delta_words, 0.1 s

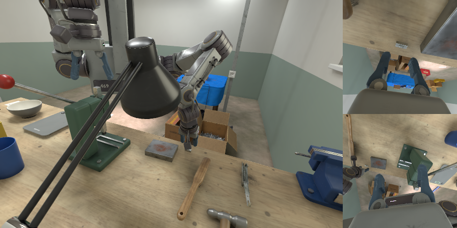R -204 106 429, 0 100 0, -99 0 -17, 72. L 97 403 568, 14 93 35, -92 0 38, 40. Base. Camera 1356, 2 44 90, 100 -5 0

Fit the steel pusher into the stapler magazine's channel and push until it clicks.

R right 0 L right 1 down 8 near 2 tipaway 0
